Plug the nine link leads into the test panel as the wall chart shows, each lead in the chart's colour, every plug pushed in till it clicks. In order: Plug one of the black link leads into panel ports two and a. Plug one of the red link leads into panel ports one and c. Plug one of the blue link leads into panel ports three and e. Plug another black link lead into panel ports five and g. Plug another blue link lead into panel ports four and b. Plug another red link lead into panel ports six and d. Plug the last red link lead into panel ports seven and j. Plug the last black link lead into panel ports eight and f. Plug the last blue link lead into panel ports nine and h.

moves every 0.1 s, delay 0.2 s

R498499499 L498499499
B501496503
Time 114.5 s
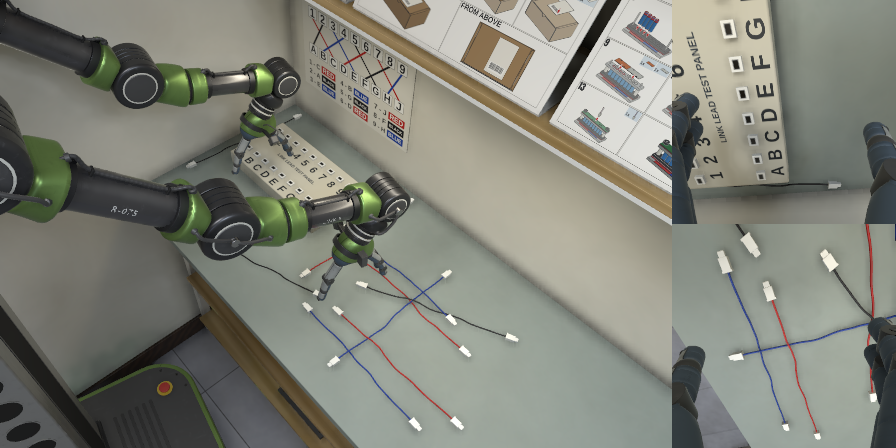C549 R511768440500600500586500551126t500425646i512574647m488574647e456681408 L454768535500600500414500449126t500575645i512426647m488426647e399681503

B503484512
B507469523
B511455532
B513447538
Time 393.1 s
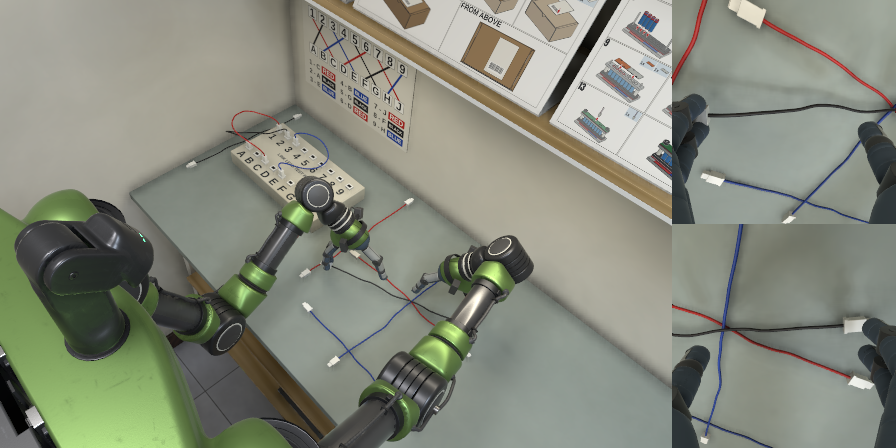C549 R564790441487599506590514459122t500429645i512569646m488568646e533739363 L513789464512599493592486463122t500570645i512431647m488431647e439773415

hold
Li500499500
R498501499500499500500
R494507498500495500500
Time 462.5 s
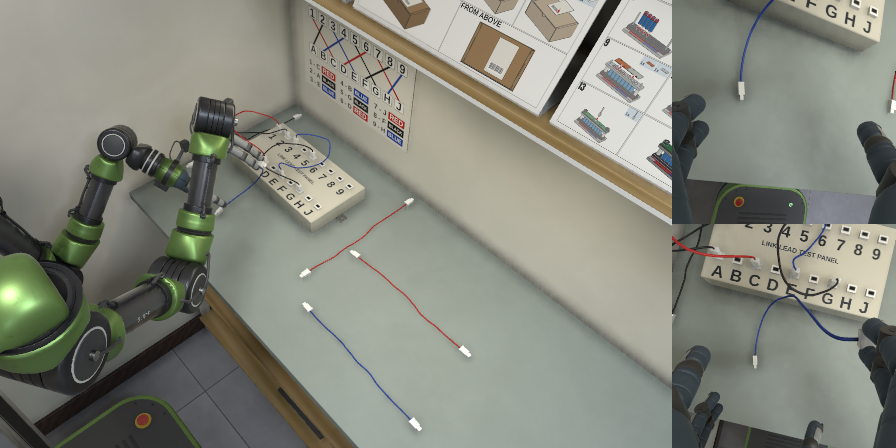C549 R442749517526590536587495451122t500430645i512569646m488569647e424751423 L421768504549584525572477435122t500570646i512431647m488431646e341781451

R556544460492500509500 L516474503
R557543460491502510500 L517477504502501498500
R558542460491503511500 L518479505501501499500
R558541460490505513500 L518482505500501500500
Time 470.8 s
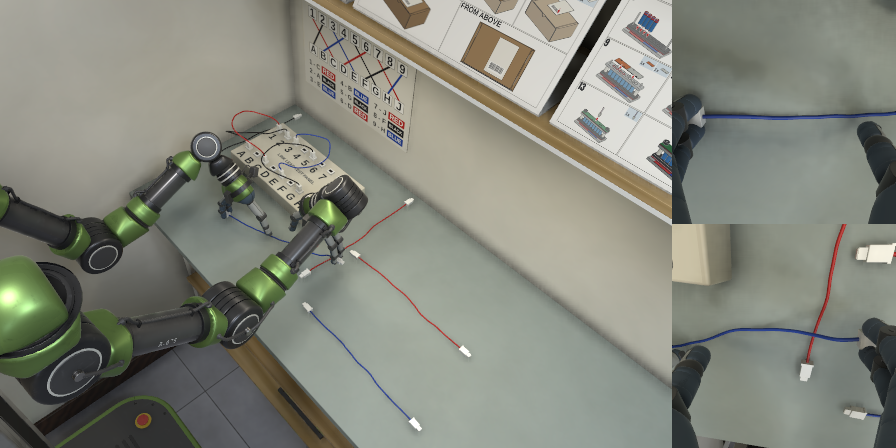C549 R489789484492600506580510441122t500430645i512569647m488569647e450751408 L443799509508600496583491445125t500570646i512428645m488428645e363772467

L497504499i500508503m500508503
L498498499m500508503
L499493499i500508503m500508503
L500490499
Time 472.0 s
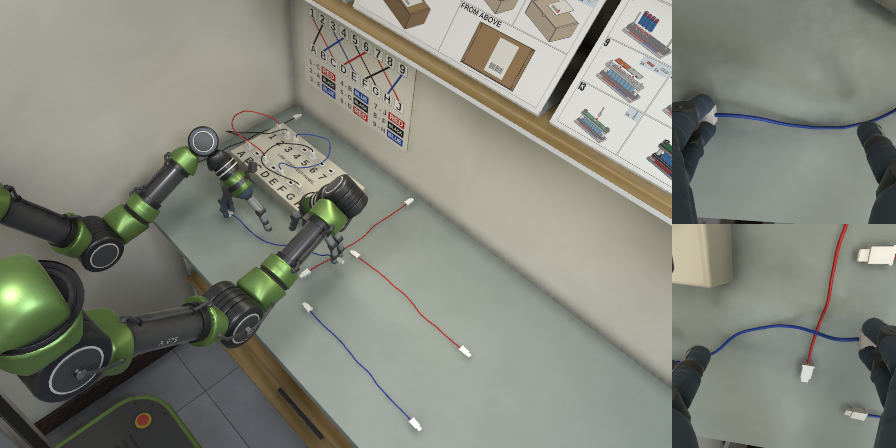C549 R489789485492600505580509441122t500430645i512569647m488569647e450751408 L444795509512599493583486446117t500570646i512435648m488435648e363772468

Li500497499m500497499
Li500497499m500497499
hold
Li500498499m500498499
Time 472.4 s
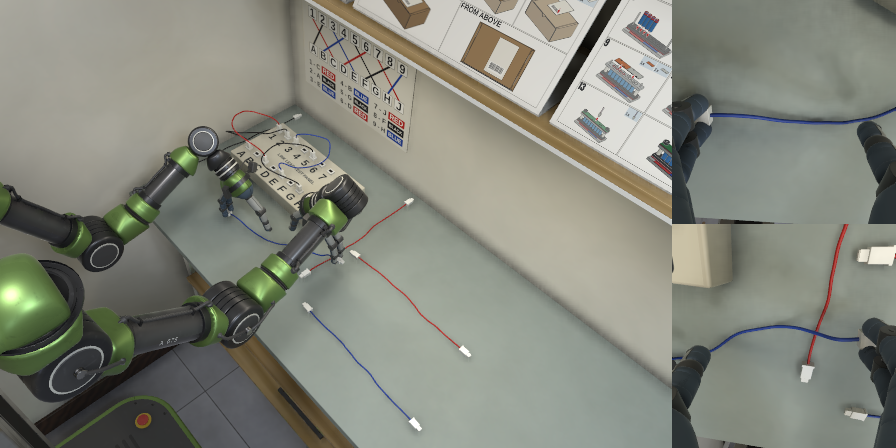C549 R489789485492600506580509441122t500430645i512569647m488569647e450751408 L444795509512599493583486446121t500570646i512432647m488432647e363772468

hold
R499501499
R498507501502500502500
R498513503503500503500
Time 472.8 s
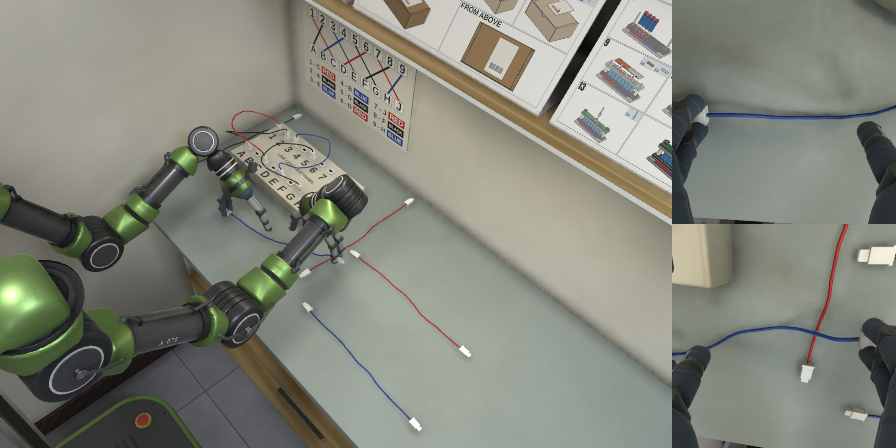C549 R489789485492600505580509441122t500430645i512569647m488569647e450751408 L444795509512599493583486446123t500570646i512430646m488430646e363772468

R498514503 Li500501500m500501500
R499510501
R499506500501500501500 Li500501501
R499505499i500500501 Lm500501501
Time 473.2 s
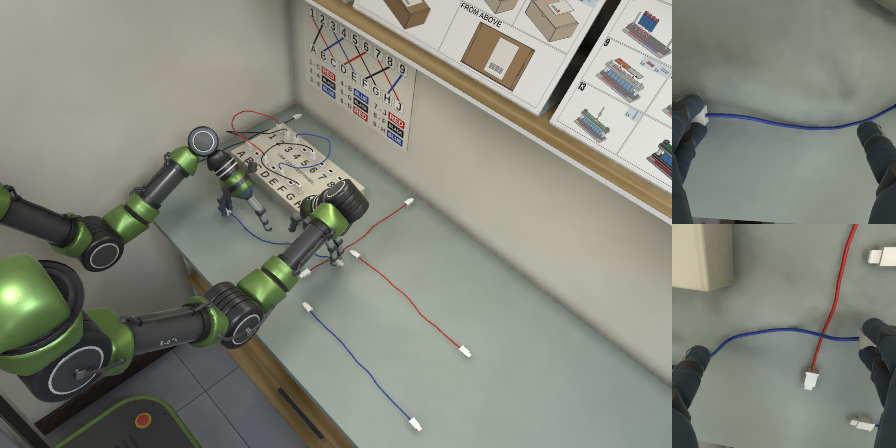C549 R488793486490599508580513441122t500430645i512569647m488569647e451751407 L444795509512599493583486446123t500570646i512430646m488430646e363772468

R499505499 Li500501501
R500506499
R500506499
R499507499i500500499 Lm500501500
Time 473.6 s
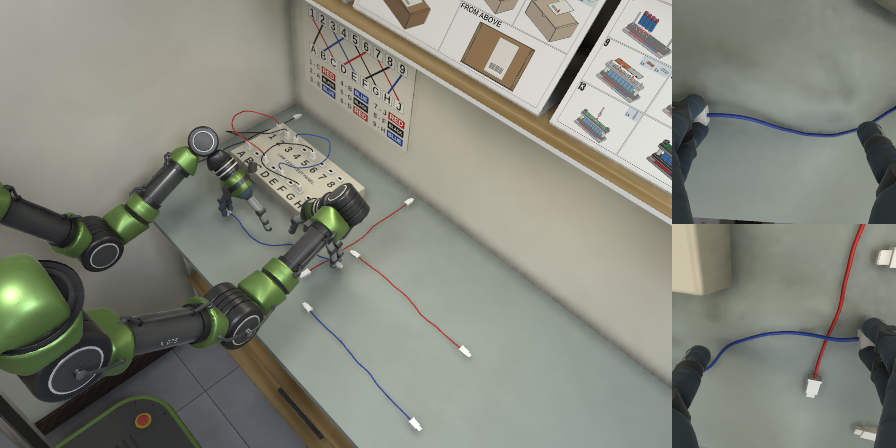C549 R488795486489599508580514441122t500430645i512569647m488569647e451752407 L444795509512599493583486446122t500570646i512430647m488430647e363772468

R499508498
R498509498
R498510498i500501499m500499500
R498512498
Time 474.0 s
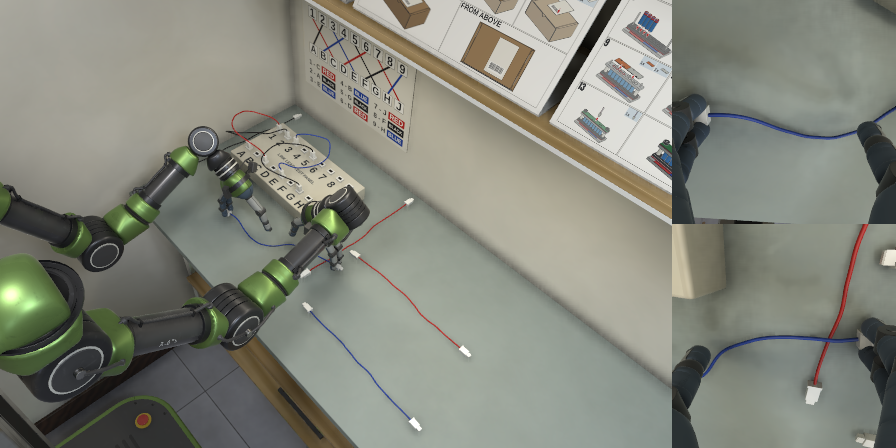C549 R488797486489599508580514441121t500430645i512568647m488569647e450752407 L444796509512599493583486446122t500570646i512431647m488431647e363772468

R498514497 L500499500
R499517496i500501500
R499519496m500498501
R499520496
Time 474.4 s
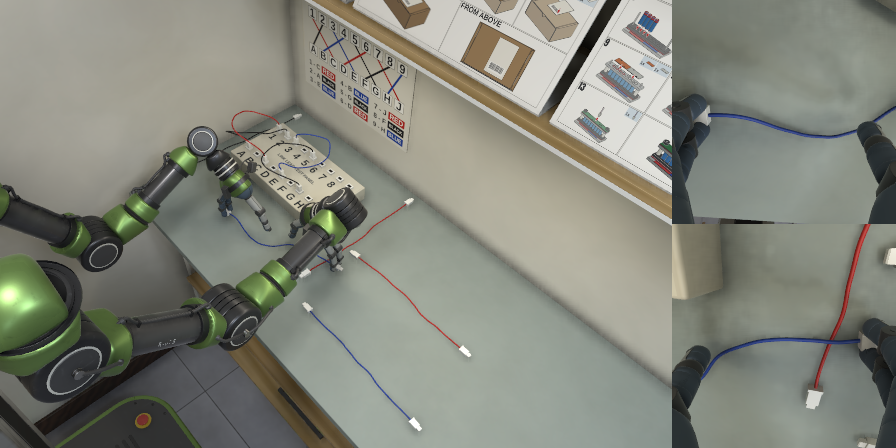C549 R488798486491599508580512441122t500430645i512569646m488569646e450752407 L443795509512599493583486446122t500570646i512431647m488431647e363772468

Ri500501501m500498502
R499517496502500505500 Li500500499
R500511496i500500501 Lm500499500
R500504496
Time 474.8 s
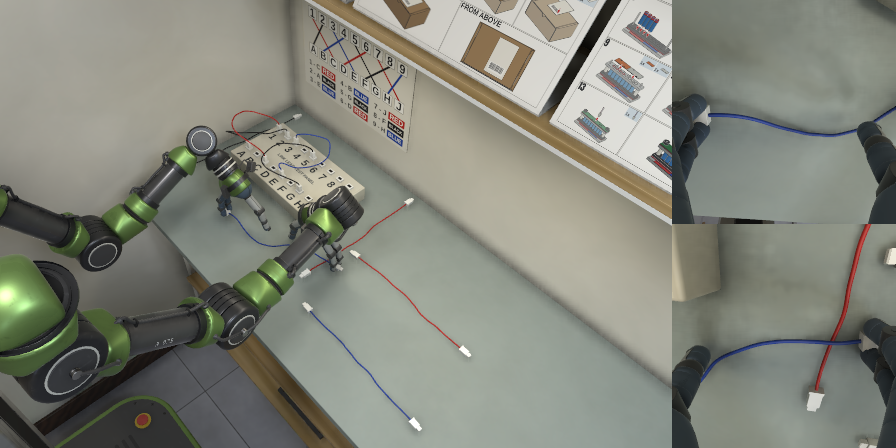C549 R488799486494600506580508440123t500430645i512570646m488570645e449752407 L443795509512599493583486446122t500570646i512431647m488431647e363771468

R501498497m500497502 Li500499500
R501493498i500500501m500497502
R500490498
R500489499
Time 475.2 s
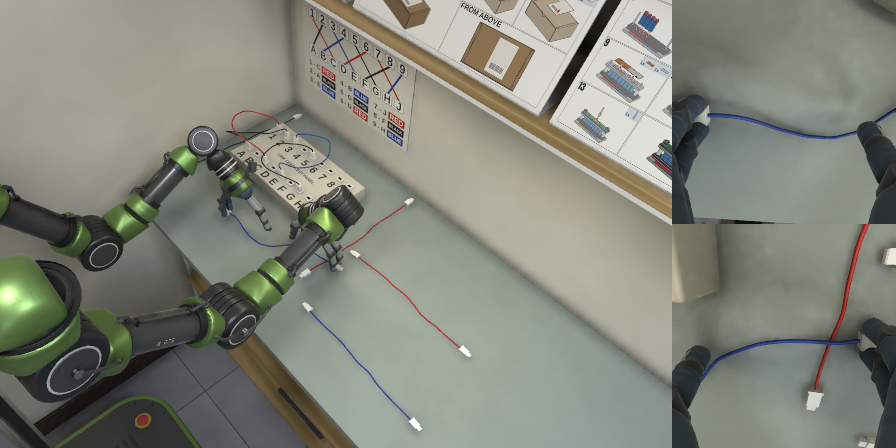C549 R488799486493600506580509440122t500430645i512569647m488569647e449752407 L444795509512599492583486446122t500570646i512431646m488431647e363772468

R499490499 Lm500501500
Rm500499500
Ri500502499
hold
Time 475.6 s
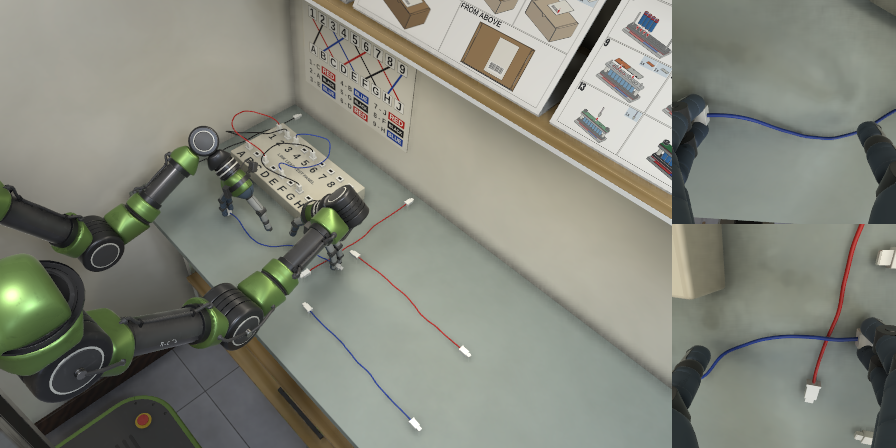C549 R489796486490599508579513441121t500430645i512568648m488568648e450752407 L444795509512599493583486446122t500570646i512430646m488430647e363772468

Rm500499500
Ri500502499m500500499
hold
R500498499i500501499 L499498499i500501501
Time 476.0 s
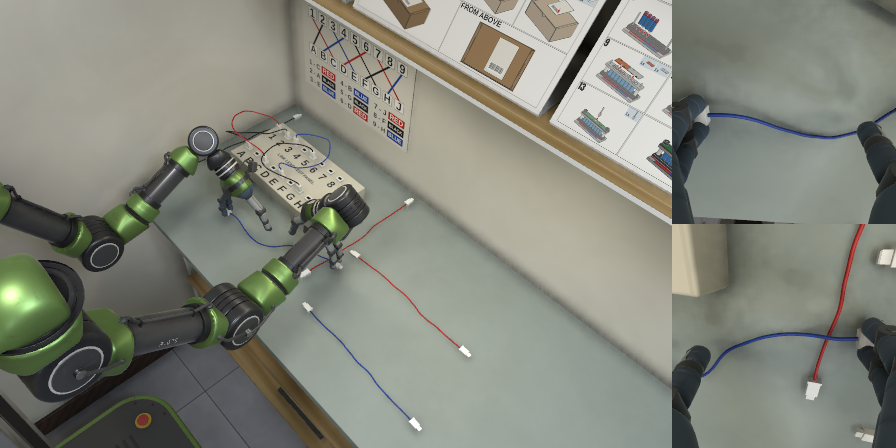C549 R488796486489599508579513441121t500430645i512569647m488568647e450752407 L444795509512599493583486446122t500570646i512431646m488431647e363772468

R500493499i500501499 L499493499
R499487500 L500487499
R497480501m500500501 L501480498
R496477501 L503477497
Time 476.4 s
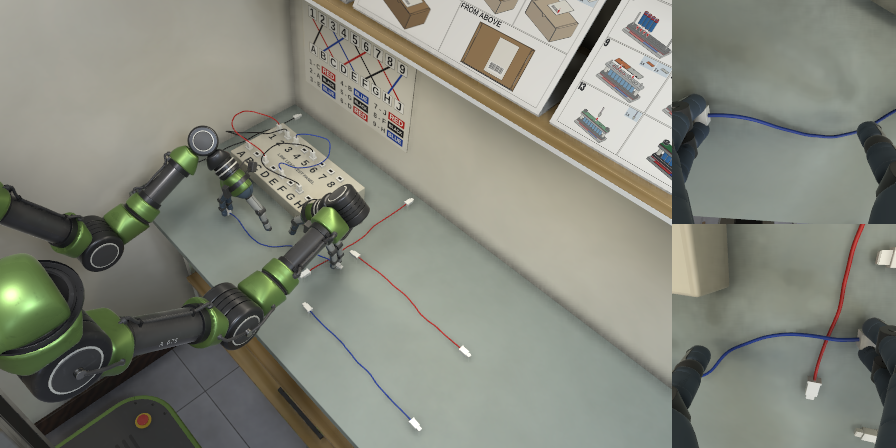C549 R488795486489599508579513441122t500430645i512569647m488569646e451752407 L444795509512599492583486446122t500570646i512431647m488431647e363772468

R496482501 L502482497
Li500500499
Li500499499
R499499499
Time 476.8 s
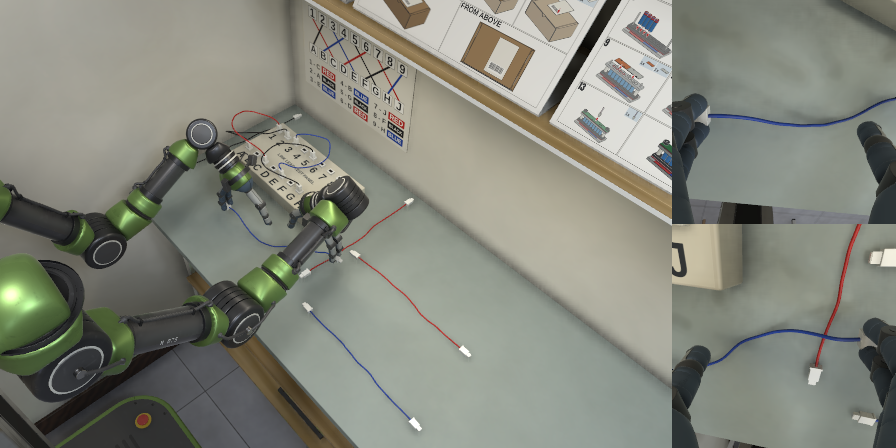C549 R488789486489599508579513441122t500430645i512570646m488569647e451751408 L444788509512599493583486446122t500570646i512432647m488431647e365770469

hold
Ri500499500
R500493501501504498500 L500492500501498498500
R502484504503509494500m500500499 L501480502504494494500
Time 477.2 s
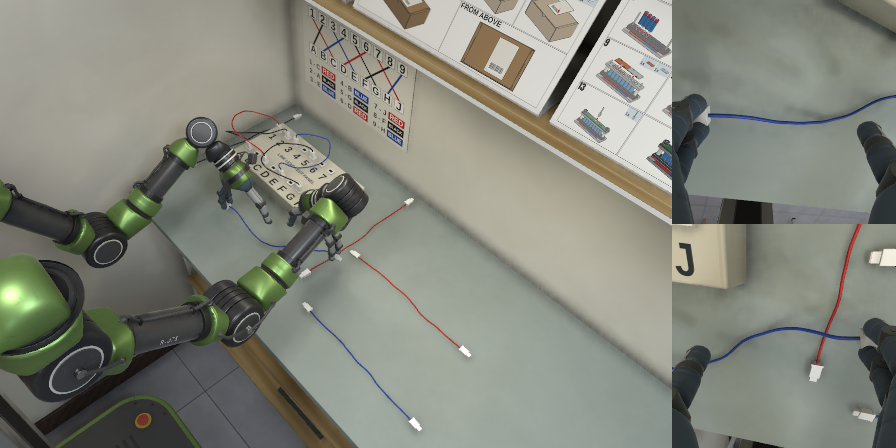C549 R487788487489599508579513441122t500430645i512570646m488569647e451751408 L444788509512599493583486446122t500570646i512431647m488431647e365770469

R502474507505518492500 L502468506505489491500
R501468508506527491500 L502462510505483488500
R499468507506534493500 L501463514502480488500
R498471505507537496500i500500501 L500468517500477488500
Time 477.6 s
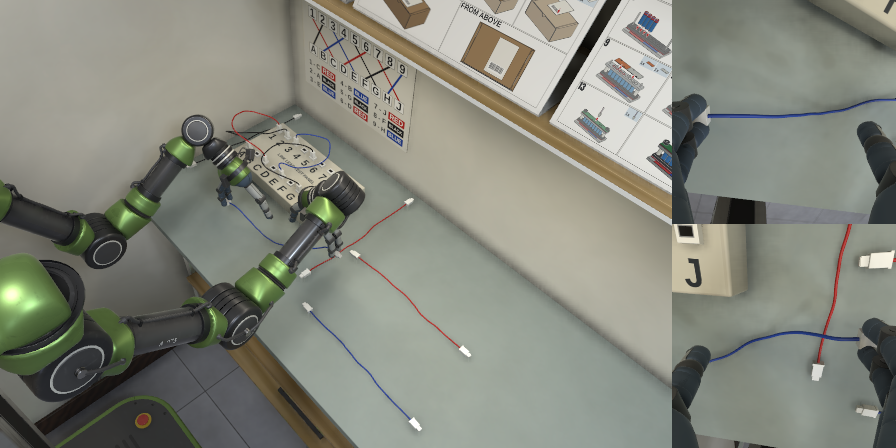C549 R488784488495599511575511435121t500430645i512569646m488568647e449753407 L445783510517599496585484450122t500570646i512431647m488431647e364771469

R498476502508538500500m500501500 L500474519498477489500
R498479499510538502500 L499480519496477490500i500499500
R498480495513537504500 L498483519495478490500
R497481491515536505500 L497485520494478490500
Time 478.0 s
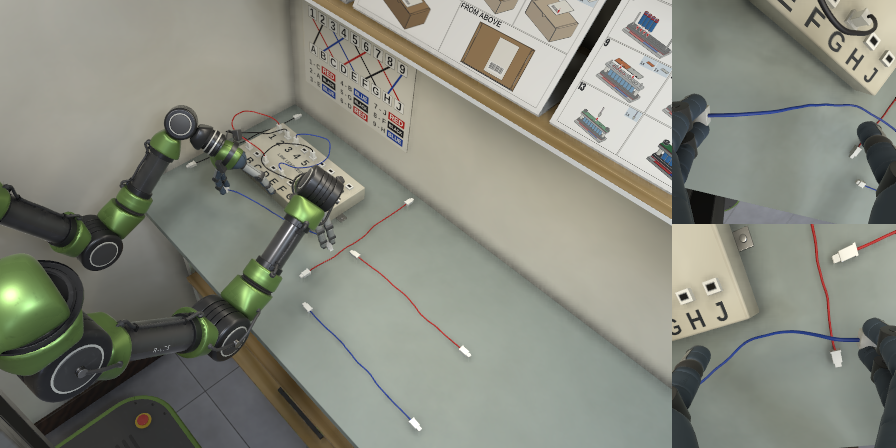C549 R488775490506598518544513411122t500430645i512570647m488569646e443759404 L446772515530595503592473471122t500570646i512431647m488431647e362772468

R495481487518535506500i500499500 L496486520494479490500
R493480484520533507500 L495485520494479489500i500499499
R491480483520529507500 L494485519495481489500
R489479483519523506500i500499500 L494483516496484490500
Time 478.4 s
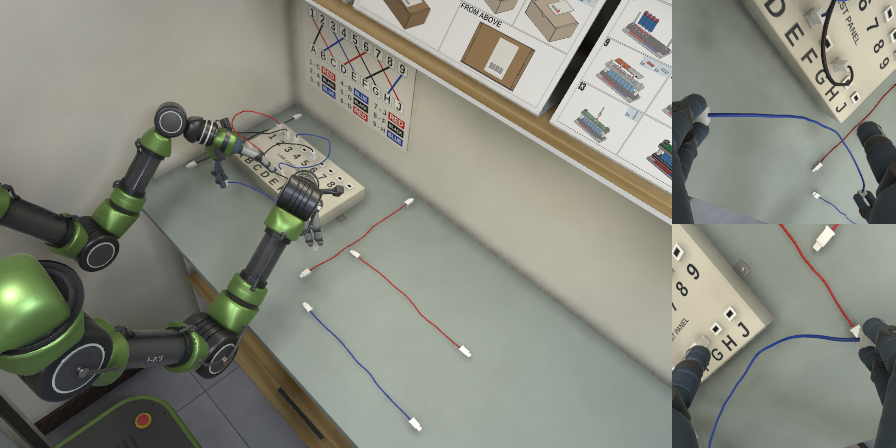C549 R488769488511595529504529404122t500430645i512570647m488569647e437766397 L445767522539592505592461496122t500570646i512431647m488431647e359773468

R490483487514515504500m500501500 L495487511498489493500
R494490492508508502500 L497491506
hold
R499499499501501500500 L499499500500499499500
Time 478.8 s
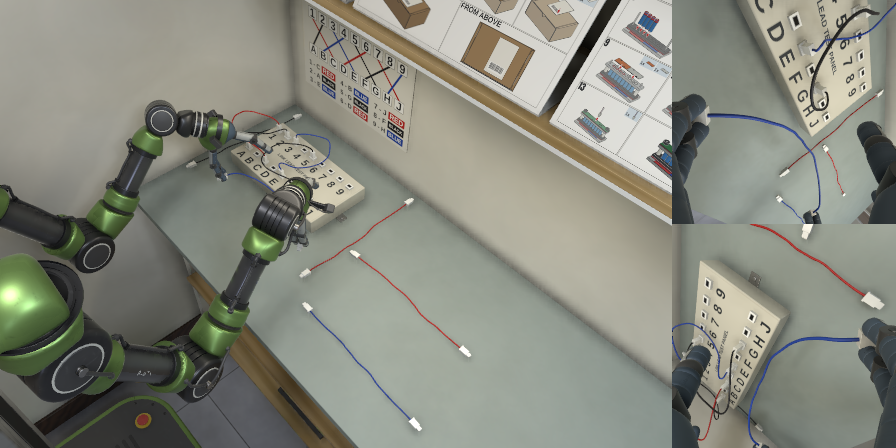C549 R485762484515588545475548416122t500430645i512569647m488569647e430773389 L444762528548587509586451516122t500570646i512431646m488431647e357774468

R499499499 Lm500501500
L499499499i500499500
hold
hold
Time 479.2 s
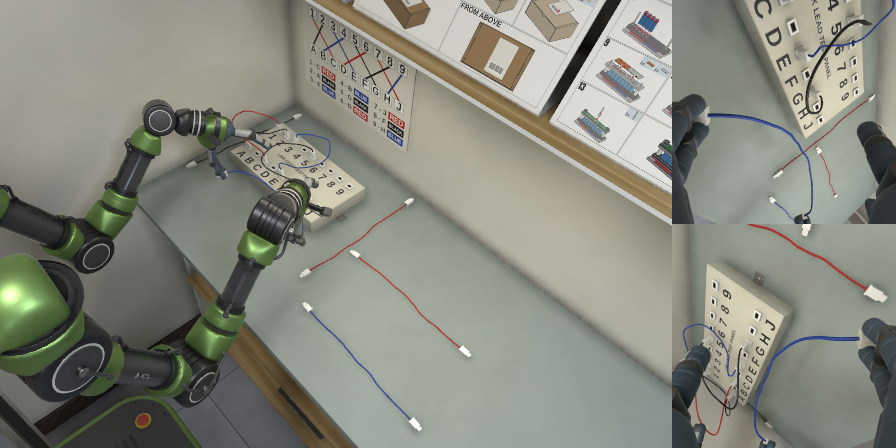C549 R485761483515587547472550418122t500430645i512569646m488569647e429773387 L444761528549587510585450518122t500570646i512431646m488431646e356774468

hold
R500498499t500505500m500497499 Lt500496500i500500501
R501497498t500513500m500489500 Lt500488500
Rm500501500 L499498499
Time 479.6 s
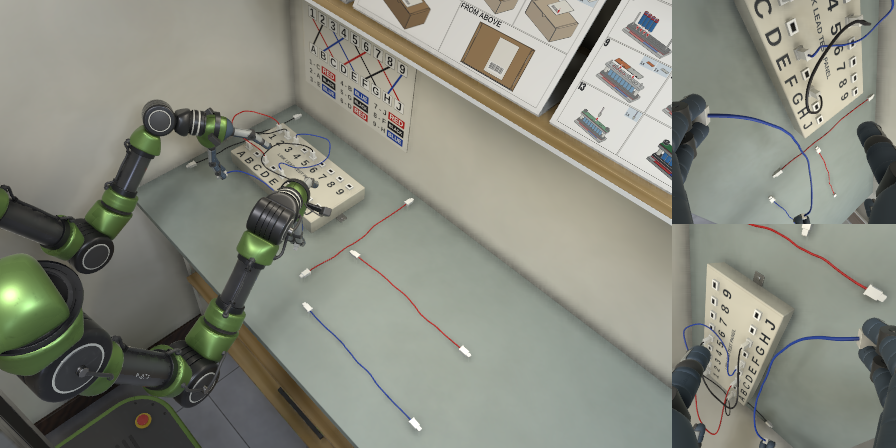C549 R484761483516587547472550418122t500430645i512569646m488569647e429773387 L443761528549587510585450518122t500570646i512431646m488431646e356774468

R500497499t500502501i500498501m500498501 Lt500496500m500502501
Rt500509503i500489502m500490503 L499497499t500497502i500507501m500509502
R499497499t500523502i500477503m500477503 Lt500484503i500518503m500520504
Rt500536499i500469502m500469502 Lt500468501i500529503m500530503
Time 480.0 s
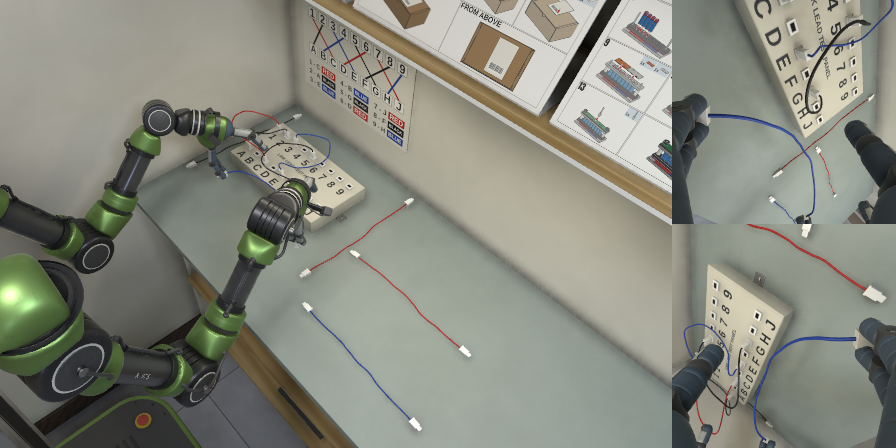C549 R485760483515587547472550418109t500441646i512568647m488567647e429773388 L443761528549587510585450518111t500559646i512431647m488431646e356774468

Rt500529498 Lt500467499i500526502m500528502
Rt500528490i500472494m500472494 L500499499t500472494i500524497m500526497
Rt500476499i500513496m500515496 Lt500515497i500495495m500496496
Rt500468500i500525496m500527496 Lt500530499i500479495m500480496
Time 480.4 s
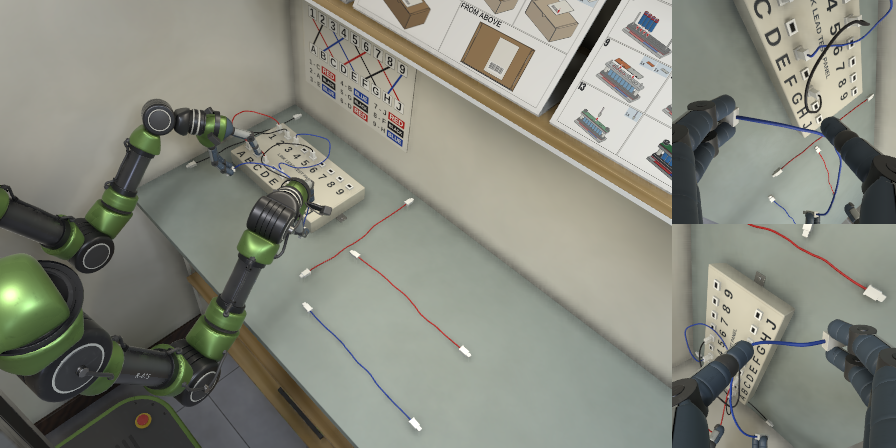C549 R485760483515587547472550418052t500471647i512540650m488539650e429773388 L443761528549587510585450518060t500534648i512457651m488456650e356774468

Rt500465502i500534497m500535497 Li500472496m500473496
Rt500501499i500505498m500507498 Lt500500499i500495498m500496498
R500498499i500492499m500494499 L499498499i500507499m500508499
R500497499i500484500m500486500 L499496499t500488500i500513500m500515500
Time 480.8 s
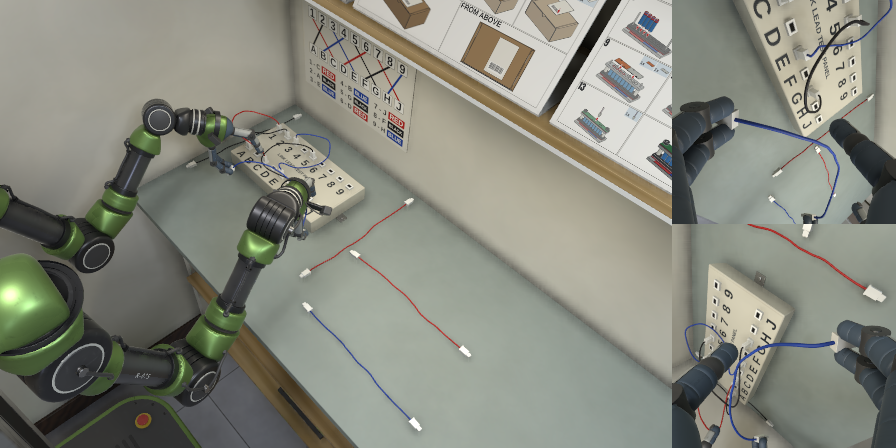C549 R485760483515587547472550418088t500449646i512555646m488554646e429773388 L443761528549587510585450518086t500551646i512448646m488447646e356774468

Ri500486501m500488501 Lt500495500i500511500m500512500
R499497499i500488501m500490501 Li500509500m500510500
R499497499i500490501m500492501 L500498499i500507500m500508500
Ri500492500 L500498499i500504501m500506501
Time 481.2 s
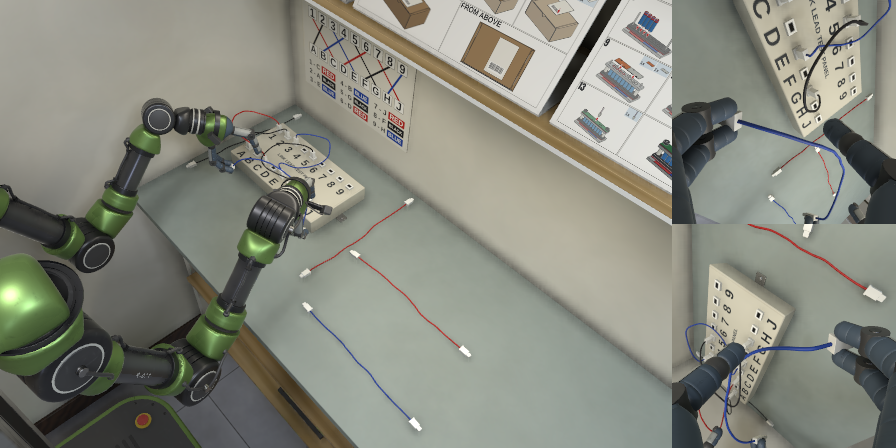C549 R485759483515587547472550418068t500460645i512545645m488545645e429773388 L443760528549587510585450518067t500541646i512457645m488456645e357774468

Ri500494500m500497500
Rm500499500
L499499499
Ri500498500m500501501 Li500499501
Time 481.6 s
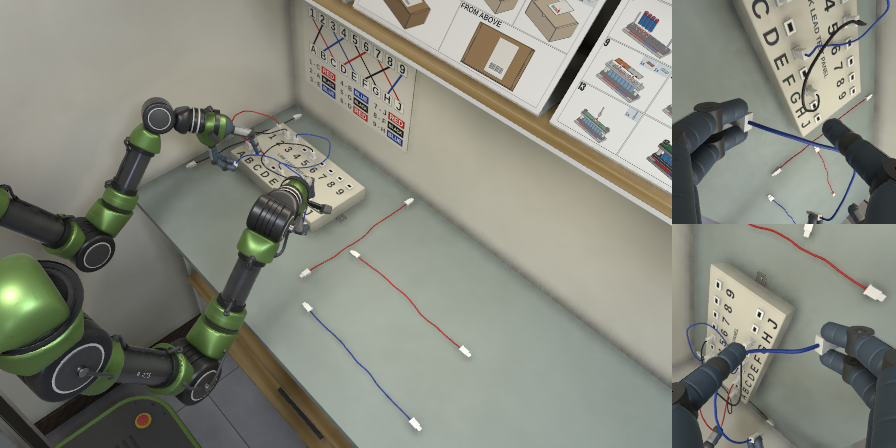C549 R485759483516587547472550418059t500460645i512537646m488536646e429773388 L444760528549587510585450518060t500540645i512464646m488463646e357773468

Ri500499500m500502501 Li500498501m500500501
Rm500503501 Li500497501
Rt500505500m500495500 Lt500495500i500500501m500501500
R500498499t500512500i500500501m500490500 L500498499t500488500i500501500m500501500
